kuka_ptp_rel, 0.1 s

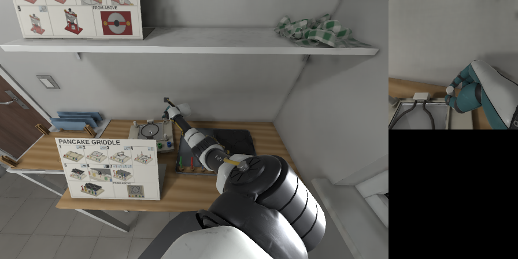R joints 36 25 52 29 -35 49, 667 -468 955, 56 43 -71, 61 -79 0, 6, tips 15 31 124, 16 58 126, 6 45 63, -10 43 56, -22 42 51. Torso joints 452. Base. Head -49 46. Camera 47 -65 1556, 46 -52 -72, -75 -66 0

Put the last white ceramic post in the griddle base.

GRIP(0.0)
